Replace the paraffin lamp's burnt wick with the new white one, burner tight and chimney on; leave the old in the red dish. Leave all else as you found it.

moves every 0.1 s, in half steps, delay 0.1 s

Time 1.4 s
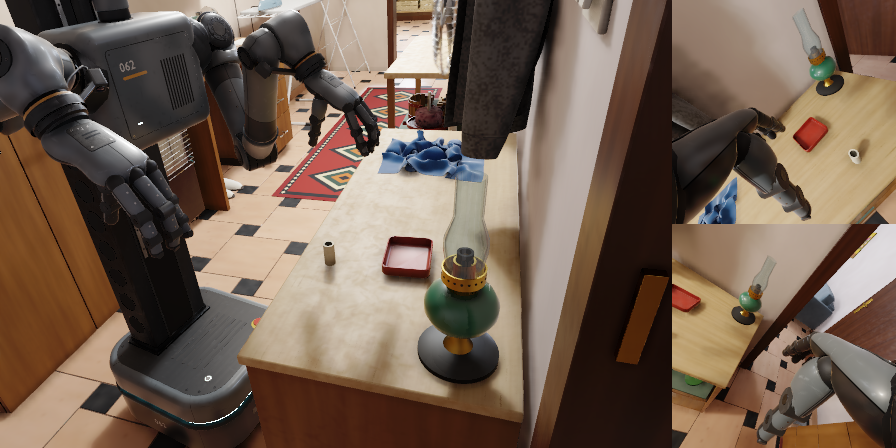C532 R435571373499600500589501454096t517487622i529606624m506607625r482607621e328552390 L495585460500600500412500547096t517513622i529394623m506393625r482393621e442606517

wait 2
Lr501511502
Lr504542495
Lr505563468
Lr503550450
Lr501522458
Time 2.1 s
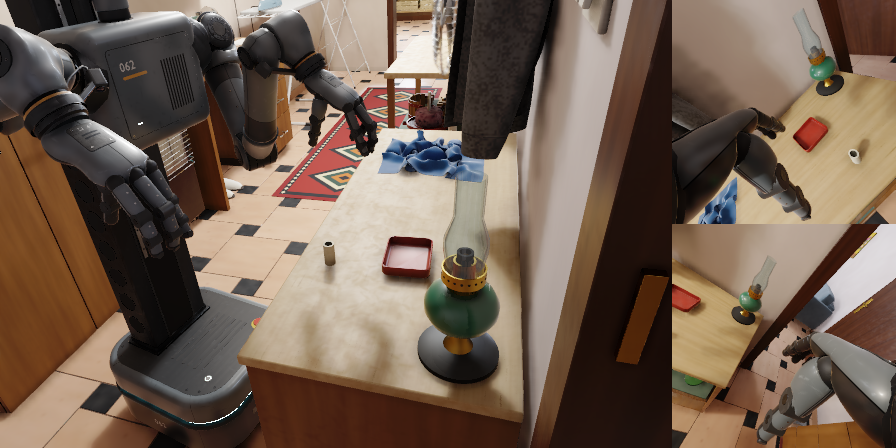C532 R435571373499600500589501454096t517487622i529606624m506607625r482607621e328552390 L495585460500600500412500547096t517513622i529394623m506393625r487451602e442606517

hold
Lr500501493
Lm500501500r500499495
R513506511502500499500 L510492494t500494502i499506501m500506500e521492500
R531514526507500496500 L529478482t500489502i499511501m500512500e551478501
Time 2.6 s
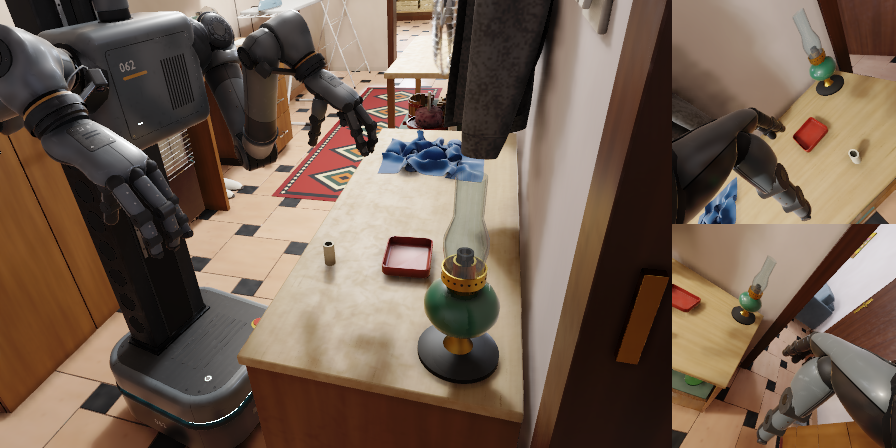C532 R436572373499600500589501454096t517487622i529606624m506607625r482607621e328552390 L495585460500600500412500547096t517513622i529394624m506394625r487460568e442606517

R549520542516502488500 L551460469500496500500t500488501i499511500m500512500e581456501
R561526551529504482500 L569446459500492500500t500495500i500505500m500505500e598434498
R563530552537504477500 L576440452498490501500t500497500i500504500m500504500e599420497
R562530550542504472500 L582436449497490499500t500498500m500502500e595408497
R560530549542506472500 L582434449497490499500t500490501i500506501m500505500r500500498e586400498
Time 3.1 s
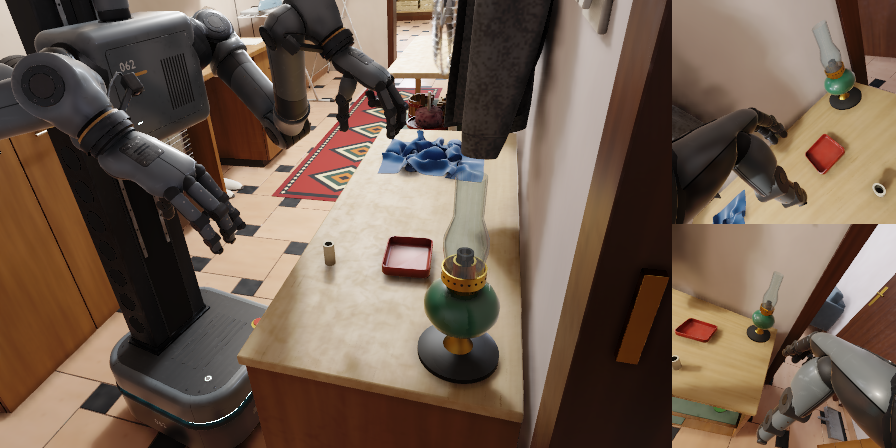C532 R450578386513597523588500452096t517487622i529606623m506607625r482607621e332548387 L511573450499600501409499542077t517501624i528408625m506407625r487460567e463593516

R560530549542506472500 L582434449497490499500t500499500i500501500m500501500r500500499e574390497
R561532551543506471500 L582434449499490498500t500493500i500504500m500504500r500500499e558384493
R561532551542506472500 L578438451497490499500t500503499i500498499m500499500r500500501e530394476
R560534554542504472500 L566446458e512412473
R561536555542504472500 L550460467i500497500e500434472
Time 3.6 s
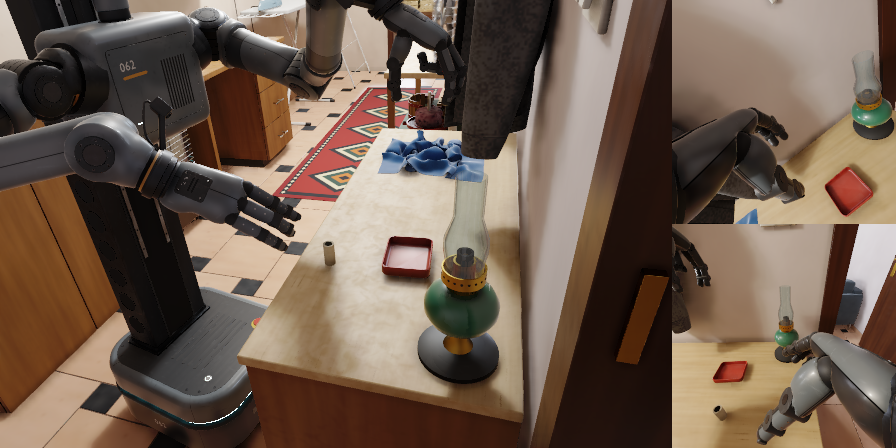C532 R467586400536576555585499447096t517487622i529606623m506607625r482607621e337560386 L532556437499600501406499533069t517496624i527411624m506410625r487460566e480563513

R561536555542506472500 L531476482498498497500e498462485
R561536555542506472500
R564538556542506472500 L502500499
R566536559538506474500
R561532555530506481500
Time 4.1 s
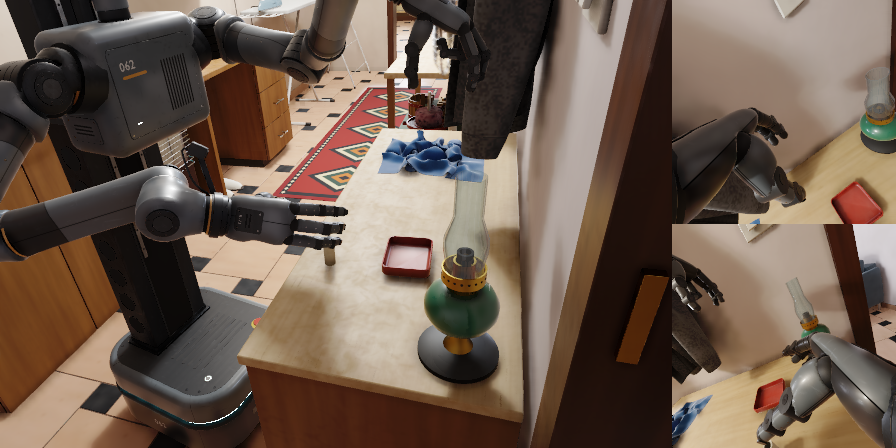C532 R484594415553539576582499443096t517487622i529606623m506607625r482607621e347586393 L538552434500600500405500532073t517498623i528409625m506408625r487460567e480554509

R551526545518504487500
R533516530
hold
hold
hold
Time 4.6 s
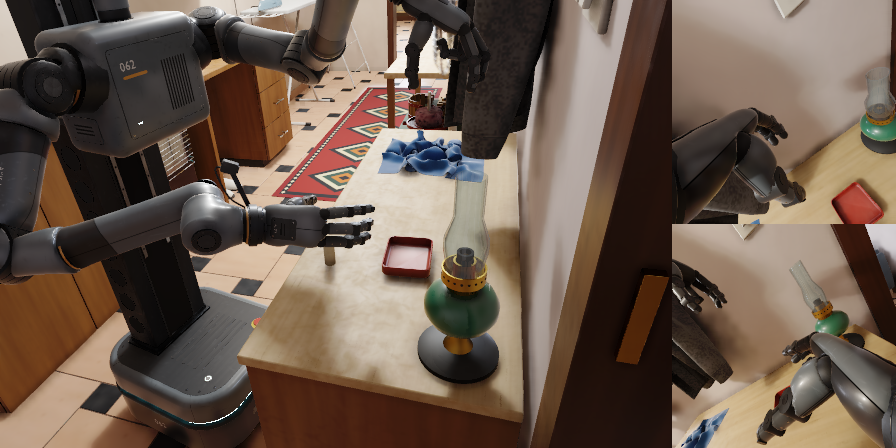C532 R494598424557526578581500441096t517487622i529606623m506607625r482607621e357600403 L538552434500600500405500532073t517498623i528409625m506408625r487460567e480554509

hold
R501500502
Rt500496499i501505498m500502499r500501500
Rt500488495i501513493m500509495r499506497
Rt500481489i502518489m500517489r499514492
Rt500481486i502515488m500518487r498516489
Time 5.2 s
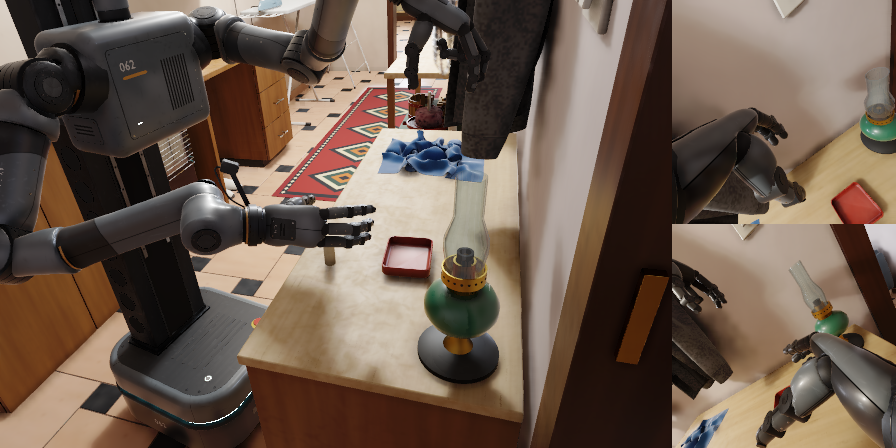C532 R494598424557526578581500441096t517483620i530611621m506610623r482609620e357600403 L538552434500600500405500532073t517498623i528409625m506408625r487460567e480554509

Ri502514488m500511491r498516488
Rt500494494i501508491m500508493
Rr499506494
hold
B501500498
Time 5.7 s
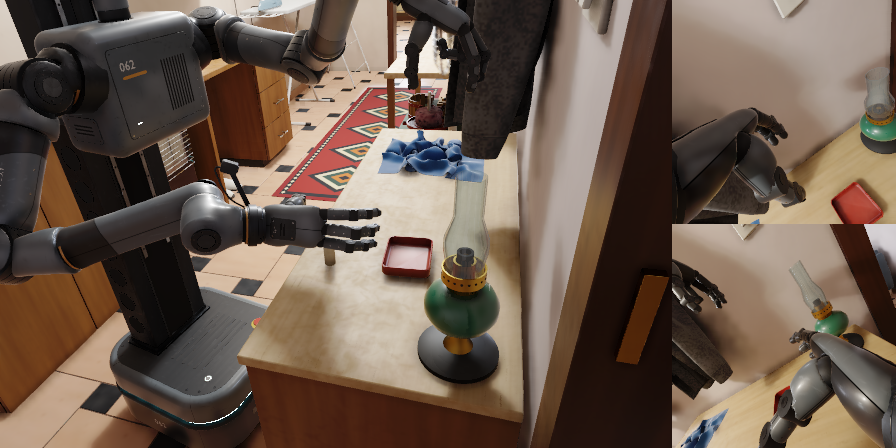C532 R494598424557526578581500441096t517463606i532630607m506630608r480629606e357600403 L538552434500600500405500532073t517498623i528409625m506408625r487460567e480554509

B509500488
B523499471
R502504495 L503504494 B536498453
L507508487 B545498442
R501504493 L501504490 B548497440
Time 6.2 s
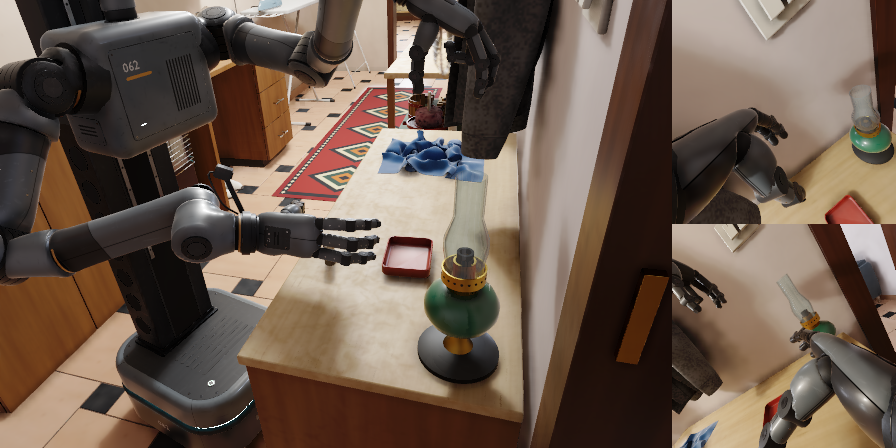C532 R494597411563526573576499435096t517463606i532630606m506631608r480630604e356600401 L538551418500600499408501539073t517498623i528409625m506408625r487460567e487554497

B545498443
B536498455
R497496504 B522499473
L498496508 B509500490
R500494509500500500500 L500494512
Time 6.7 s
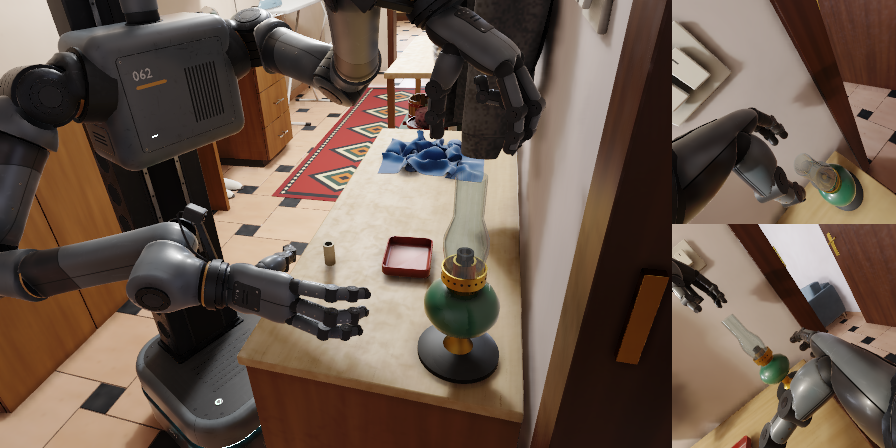C532 R491598378575526561563500422096t517463606i532630606m506631608r480631604e353600395 L536552376500600500417500556073t517498623i528409625m506408625r487460567e500553465

hold
R501500502 L501500502
hold
hold
hold
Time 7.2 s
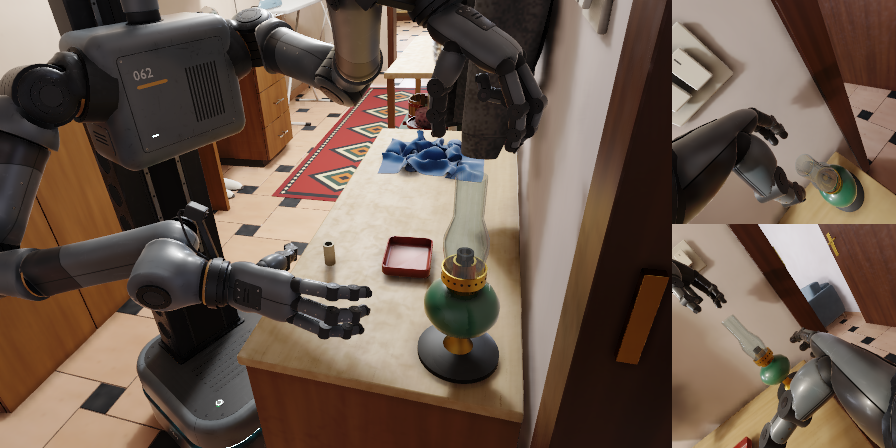C532 R492598379575526561563500422096t517463606i532630606m506631608r480631604e354600394 L537552378500600500417500555073t517498623i528409625m506408625r487460567e500554465

hold
hold
hold
R515506487t500504502i499495504m500496503r500496503
R535514473t500505503i499494505m500495504r501495504 L498498501
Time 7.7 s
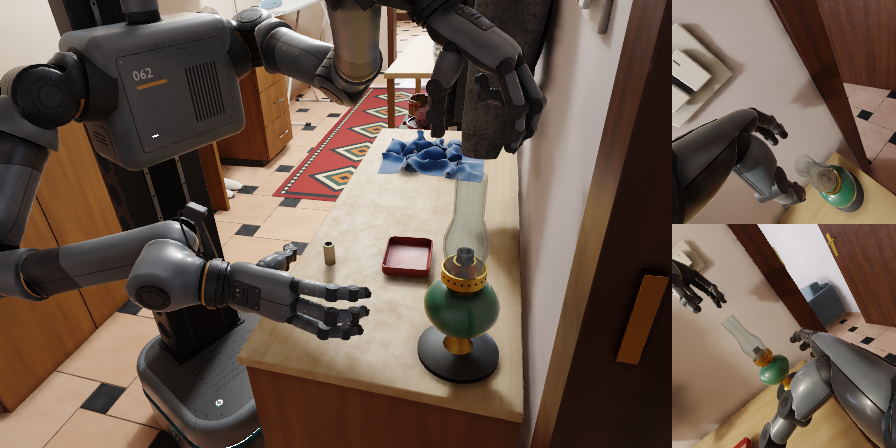C532 R491598379575526561563500422096t517463606i532630606m506631608r480631604e354600394 L537552377500600500417500555073t517498623i528409625m506408625r487460567e500554465

R555520460t500505504i499494505m500495504r500496504
R567526448500502500500t500504505i499495504m500496504r500496504 L499498498500502500500
R572528441t500504505i500496503m500496504r500496504
R568528446t500503503i500498501m500499500r500496503 L498498501
R555520455t500507504i500495503m500498501 L499498503
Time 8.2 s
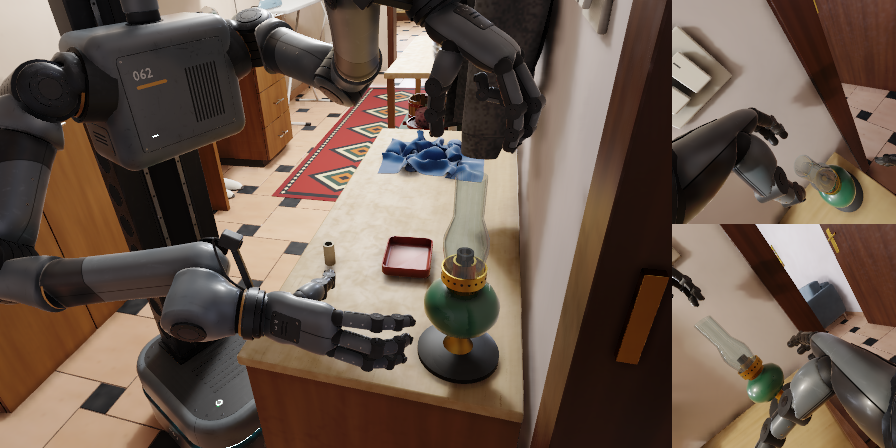C532 R506603368575525561563500422096t517471613i531622613m506624614r480624610e369596386 L536551377500600500417500556073t517498623i528409625m506408625r487460567e500554465

R540514469498504501500t500500501i500500501m500499501
R520508482t500502501i500498501 L498498501
Rt500496498i500501499m500499501
Rt500497498i500501499
hold
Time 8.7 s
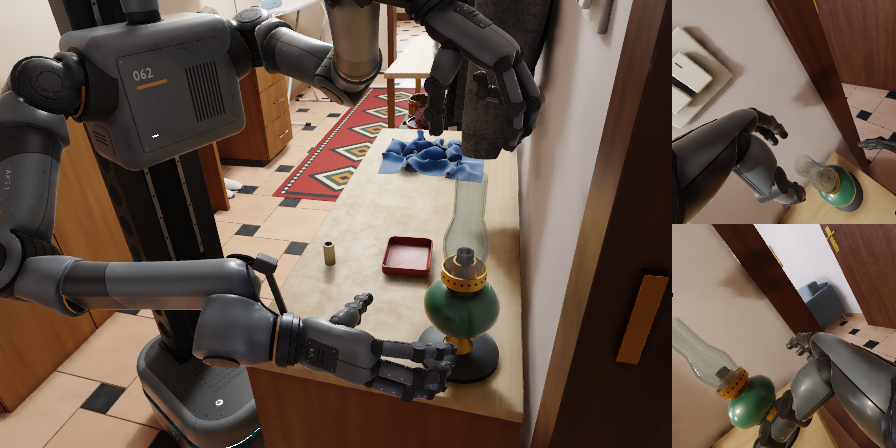C532 R515607361576526560562500422096t517474616i531619615m506622615r480622612e379593383 L536551378500600500417500556073t517498623i528409625m506408625r487460567e500554465

R504502503 L500502500t500496500i500503500m500503500
R520508516 L500512500t500493500i500505500m500505500
R542514534 L499526498i500505500m500505500
R561520551500498500500 L500540500t500498500i500501500m500501500
R568522556 L501548502t500493500i500504500m500503500r500500499
